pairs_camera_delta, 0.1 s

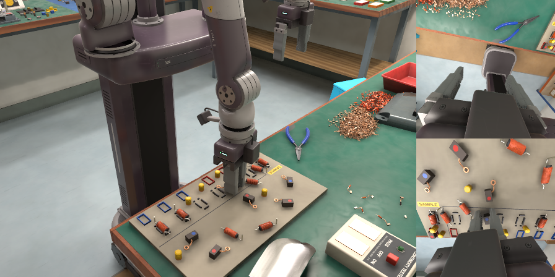R 57 98 770, 1 84 54, -55 45 -70, 19. L 223 -238 970, 0 84 54, -72 37 -58, 94. Base. Camera 526, -1 -84 -54

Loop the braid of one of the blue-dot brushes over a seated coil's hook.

R: position x=+0 y=+0 z=+0 grip=-19 | L: position x=+0 y=+0 z=+0 | base forward=+0 left=+0 turn_left=+0.0
